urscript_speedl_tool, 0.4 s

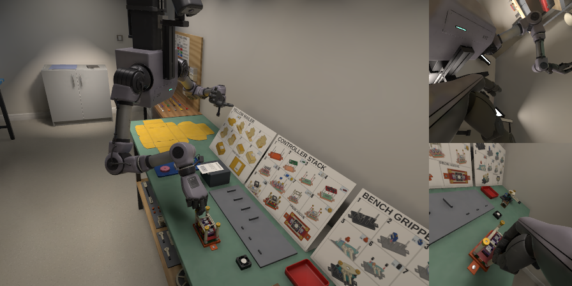R -14 638 733, 1 100 0, 58 -1 -82, 1, tips 17 39 124, 21 49 123, 5 61 126, -12 43 56, -28 40 51. L 71 378 1258, 50 -18 -85, 83 39 40, 96, tips 15 12 123, 26 -105 124, 5 -106 125, -16 -106 122, -40 -102 103. Base. Camera 727, 3 44 90, 100 -7 0

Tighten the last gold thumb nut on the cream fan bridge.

speedl(in_tool([0.000, 0.000, 0.000, 0.00, 0.00, 0.00]), a=5) # right
rq_move(231) # right
set_thumb([0.001, -0.018, 0.003]) # right
set_index([0.002, 0.016, 0.002]) # right
set_middle([0.000, 0.018, 0.001]) # right
set_ring([0.000, 0.000, 0.000]) # right
set_little([0.000, 0.000, 0.000]) # right
speedl(in_tool([0.000, 0.000, 0.000, 0.00, 0.00, 0.00]), a=5) # left
rq_move(0) # left
set_thumb([0.000, 0.000, 0.000]) # left
set_index([0.000, 0.000, 0.000]) # left
set_middle([0.000, 0.000, 0.000]) # left
set_ring([0.000, 0.000, 0.000]) # left
set_little([0.000, 0.000, 0.000]) # left
set_base([0.000, 0.000, 0.000])
